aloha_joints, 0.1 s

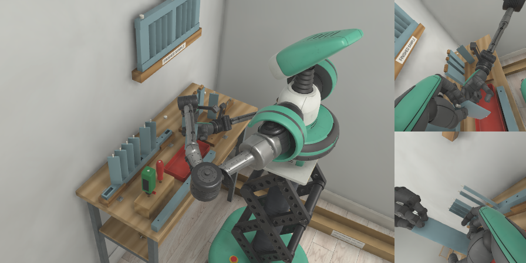R joints 18 26 -54 98 -26 19 151, 382 125 171, -23 96 18, 97 24 -3, 40, tips 16 10 116, 15 85 118, 6 43 73, -10 39 63, -21 38 57. L joints 72 73 -64 128 98 -63 -16, 375 146 260, 2 0 -100, -37 93 0, 5, tips 15 -37 124, 22 -57 124, 4 -57 123, -10 -40 67, -22 -39 60. Torso joints 329. Base. Camera -171 1174 1291, 33 -66 -68, -86 -50 6
[1.264, 1.271, -1.114, 2.239, 1.713, -1.096, -0.276, 0.05, 0.015, -0.037, 0.124, 0.022, -0.057, 0.124, 0.004, -0.057, 0.123, -0.010, -0.040, 0.067, -0.022, -0.039, 0.060, 0.310, 0.462, -0.941, 1.716, -0.451, 0.323, 2.642, 0.41, 0.016, 0.010, 0.116, 0.015, 0.085, 0.118, 0.006, 0.043, 0.073, -0.010, 0.039, 0.063, -0.021, 0.038, 0.057, 0.329, 0.000, 0.000, 0.000]

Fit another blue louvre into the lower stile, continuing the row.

[1.265, 1.270, -1.114, 2.239, 1.713, -1.097, -0.275, 0.00, 0.015, -0.045, 0.122, 0.021, -0.054, 0.123, 0.004, -0.053, 0.121, -0.010, -0.040, 0.067, -0.021, -0.039, 0.060, 0.358, 0.588, -0.953, 1.754, -0.434, 0.348, 2.684, 0.42, 0.015, 0.009, 0.116, 0.015, 0.085, 0.118, 0.006, 0.044, 0.073, -0.010, 0.039, 0.063, -0.021, 0.039, 0.058, 0.329, 0.000, 0.000, 0.000]
